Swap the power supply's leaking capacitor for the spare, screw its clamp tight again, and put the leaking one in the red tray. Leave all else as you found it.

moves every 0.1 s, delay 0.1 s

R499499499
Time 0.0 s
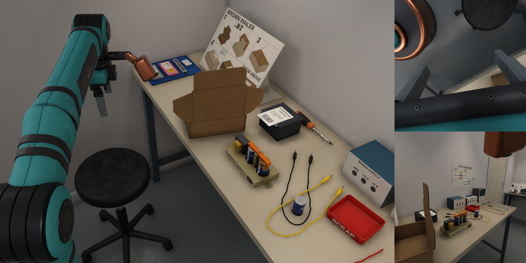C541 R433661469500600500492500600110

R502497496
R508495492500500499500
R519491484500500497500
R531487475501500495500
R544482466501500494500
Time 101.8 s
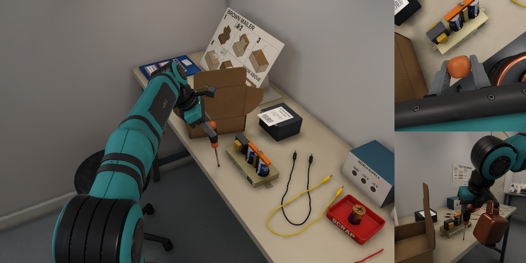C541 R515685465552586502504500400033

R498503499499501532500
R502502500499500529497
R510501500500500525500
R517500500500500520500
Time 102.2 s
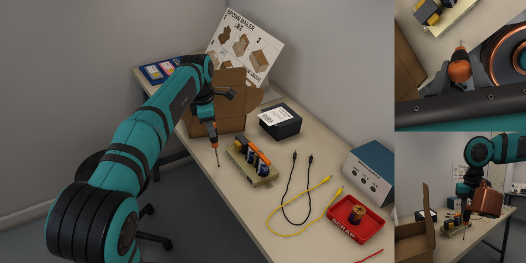C541 R515686465516599501503500400032

R519500500500501516500
R515501500500501511500
R509501500
R503501499500500502500
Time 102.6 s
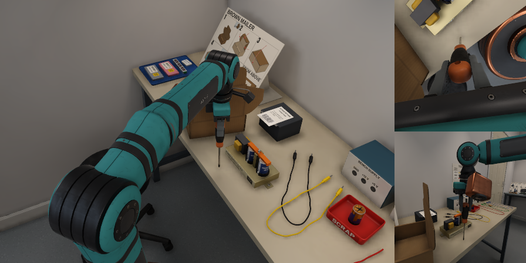C541 R520685465501600501503501400032

hold
R500501499
hold
R500501500500500500490
R500501500500500500490
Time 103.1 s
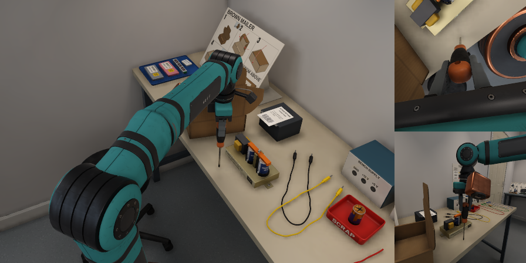C541 R521685465500600501503501400032

R499499499500500500490
R499495499
R499488499
R499478499
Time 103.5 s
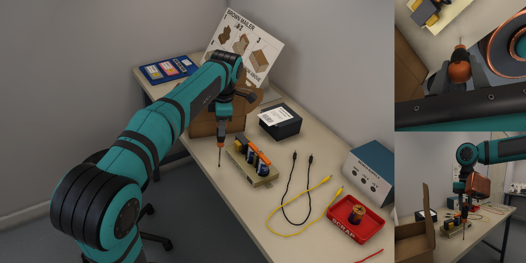C541 R521685465500600501503501400031

R499474499
R499476499
R500482499
hold
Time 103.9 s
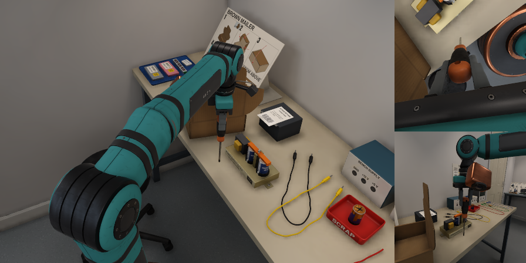C541 R521678465500600501503501400031

hold
R499498499
hold
R499498499499500500500
hold
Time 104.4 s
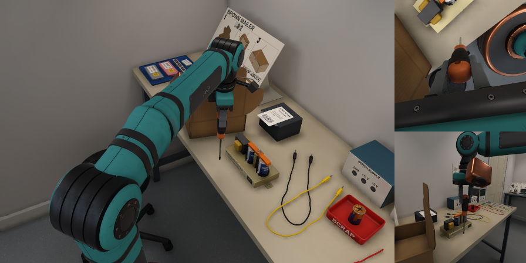C541 R521676465500600501503501400031

hold
R499499499
hold
hold
R498499498
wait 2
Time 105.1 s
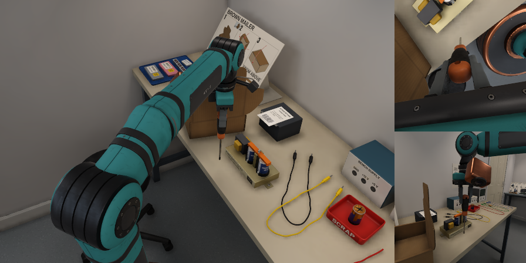C541 R521676465500600500503500400031

hold
hold
R499491499500495500500
R499482499500488500500
R499467499500474500500
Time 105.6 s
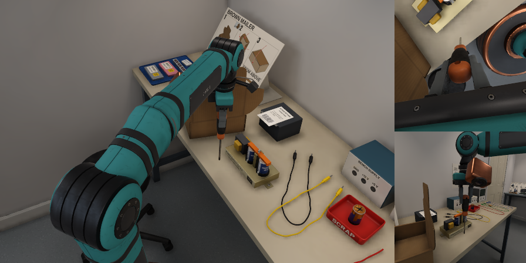C541 R521676465500600500504500400031

R500455499500464500500
R505448498500458500500
R512450497500461499500
R529465494500471499500
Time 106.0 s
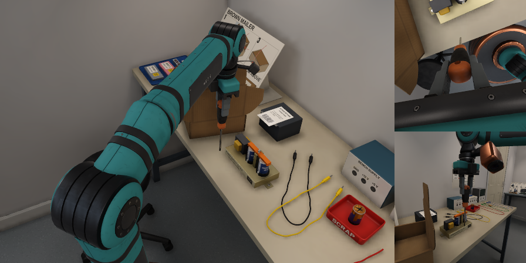C541 R522661465500600500545500411031

R547480492500483499500
R562494490500493500500
R567500489
R559504490
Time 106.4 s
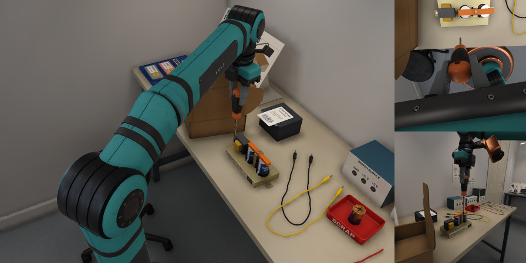C541 R534654463500600500563501422031

R546506492
R527510494
R513512496
R503509498
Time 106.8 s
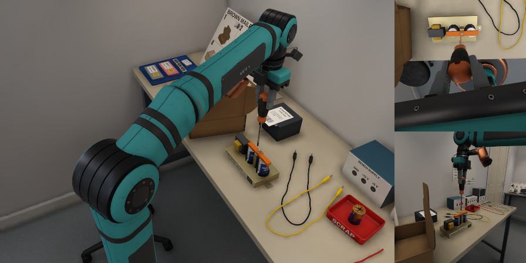C541 R552656461499600500563500422031

hold
hold
R499499499
hold
R499499499
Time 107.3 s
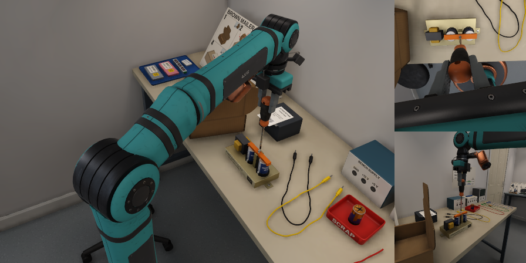C541 R553659460500600500562500422031

R499501499
R499503498
R499506498
R499507498501502500500
R499505499501513500500
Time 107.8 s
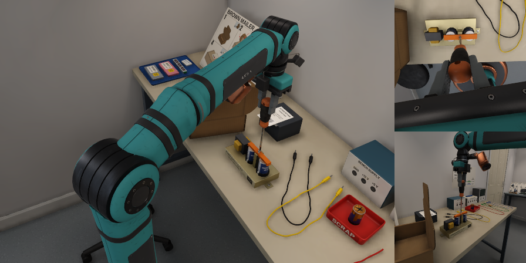C541 R553660460500600500562500422031

R499504499500526500500
R499503499500542500500
R499503499500552500500
R499503499500560500500
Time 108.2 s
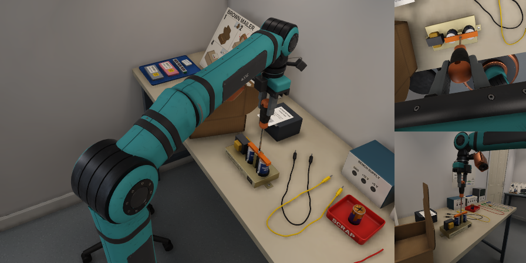C541 R553661460500600501542501409031

R500503499500564500500
R500503499500568500500
R500502499500569500500
R499503499500569500500
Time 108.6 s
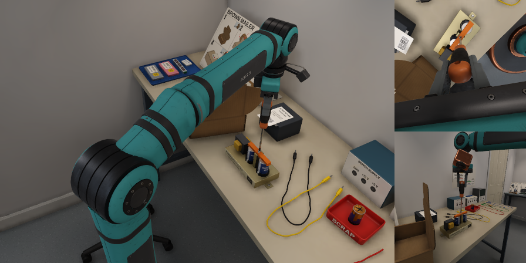C541 R553661460500600501471501404031

R499503499500564500500
R499503499500545500500
R499502499500524500500
hold
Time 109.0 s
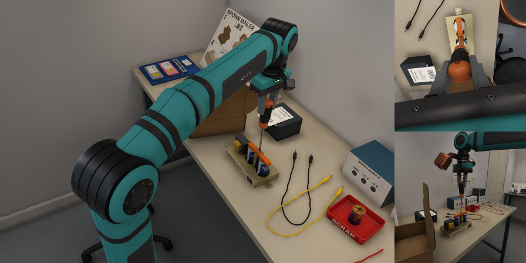C541 R553661460500600501414501449031

hold
hold
R499503499500523500500
R499503499500545500500
